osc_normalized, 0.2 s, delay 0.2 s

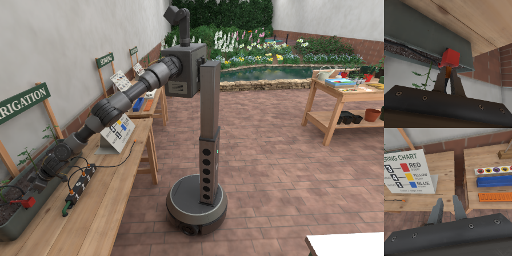R 501 -314 322, 63 37 -69, 51 -86 0, 24. L 525 855 165, 60 49 -63, -63 77 0, 13. Base. Camera -389 1220 831, 28 -83 -48, -95 -30 -3

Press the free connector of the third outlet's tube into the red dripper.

[0.000, 0.000, 0.000, 0.000, 0.000, 0.000, 0.57, -0.002, 0.001, -0.005, 0.000, 0.000, 0.000, 1.00, 0.000, 0.000, 0.000]
